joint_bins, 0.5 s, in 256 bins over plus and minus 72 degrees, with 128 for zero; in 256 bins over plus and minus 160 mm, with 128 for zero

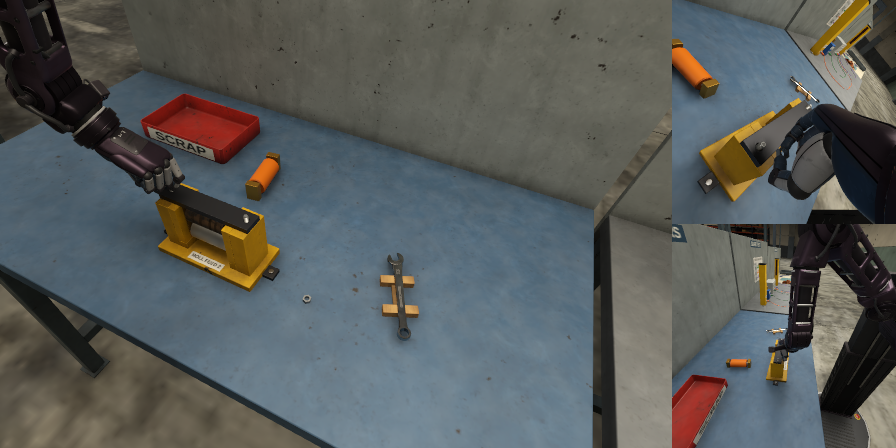R joints -25 134 -44 128 -85 46 -1, 149 -465 141, 0 -1 -100, -90 -43 0, 3, tips 15 28 90, 15 48 91, 5 37 53, -9 36 47, -18 35 43. Torso joints 741. Base. Camera -326 -208 573, 34 -60 -72, -84 -54 5

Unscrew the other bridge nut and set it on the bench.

99 100 160 116 149 129 174 1 128 128 128 128 128 128 128 128 128 128 128 128 128 128 128 128 128 128 128
